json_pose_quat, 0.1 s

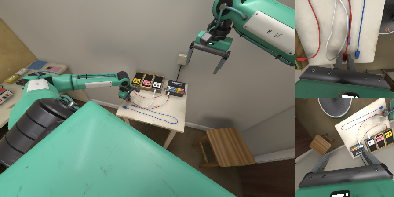R 573 67 1211, 0 0 -100, 0 100 0, 110. L 437 430 844, 0 0 -100, -100 -8 0, 15. Camera 117 44 1509, 50 33 -80, 55 -84 0
{"right": {"position": [0.573, 0.067, 1.211], "rotation": [0.001, 0.000, -1.000, 0.001], "gripper": 0.110}, "left": {"position": [0.437, 0.430, 0.844], "rotation": [0.001, -0.735, 0.678, 0.000], "gripper": 0.015}}

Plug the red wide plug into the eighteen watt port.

{"right": {"rotation": [0.000, 0.000, -1.000, 0.000]}, "left": {"position": [0.444, 0.376, 0.861], "rotation": [0.000, -0.675, 0.738, -0.001], "gripper": 0.000}}
